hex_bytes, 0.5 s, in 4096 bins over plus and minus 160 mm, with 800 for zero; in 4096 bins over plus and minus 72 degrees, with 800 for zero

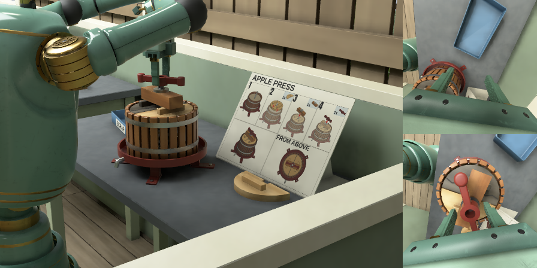R -122 387 1666, 0 100 -1, 35 1 94, 62. L -156 349 1923, 1 100 -1, 81 0 59, 72. Base. Camera 1404, 0 32 95, 100 0 0

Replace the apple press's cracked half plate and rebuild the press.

80280880E800800800C0C800800800800800800587800800800
